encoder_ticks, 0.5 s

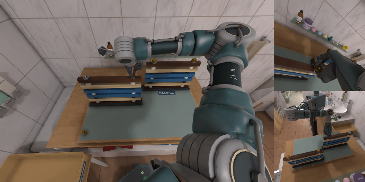R joints 112 59 -109 121 64 -96 107, 506 -252 1144, 1 0 -100, 67 -74 1, 15, tips 7 31 123, 25 56 125, 6 65 126, -10 41 57, -22 41 52. Torso joints 801. Base. Head -32 50. Camera 120 -44 1519, 55 -34 -76, -53 -85 0
3326,2719,806,3423,2775,960,3271,15,7,31,123,25,56,125,6,65,126,-10,41,57,-22,41,52,801,0,0,2048,1684,2612

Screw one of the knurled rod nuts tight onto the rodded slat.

3326,2720,806,3423,2778,956,3272,26,7,24,123,23,64,125,9,73,126,-10,41,59,-22,40,53,801,0,0,2048,1684,2612
